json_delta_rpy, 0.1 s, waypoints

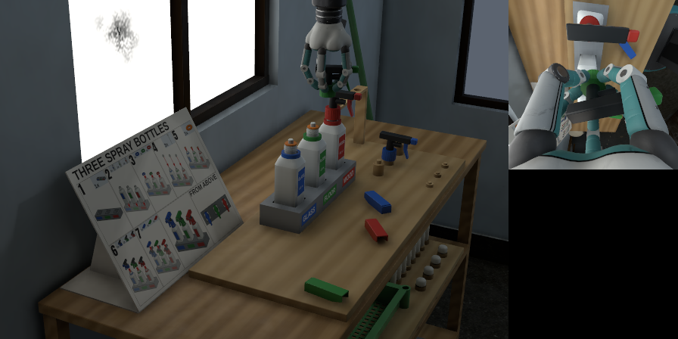R 666 -72 300, -2 -2 -100, -66 75 0, 28, tips 0 -21 146, 21 -6 146, 13 18 146, -13 18 146, -22 -7 145. Base. Camera -51 1645 882, 43 -81 -40, -88 -47 1

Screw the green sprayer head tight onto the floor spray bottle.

{"arm": {"position": {"x": 11.2, "y": 51.3, "z": -40.0}, "rotation": {"roll": -0.2, "pitch": 0.3, "yaw": 3.4}, "grip": 0.08, "thumb": {"thumb_x": 0.0, "thumb_y": 17.1, "thumb_z": -9.0}, "index": {"index_x": -25.6, "index_y": 5.0, "index_z": -15.5}, "middle": {"middle_x": -17.5, "middle_y": -21.0, "middle_z": -16.5}, "ring": {"ring_x": 16.0, "ring_y": -19.5, "ring_z": -14.6}, "little": {"little_x": 23.6, "little_y": 8.5, "little_z": -14.5}}, "base": {"forward": 0.0, "left": -0.3, "turn_left": 0.0}}
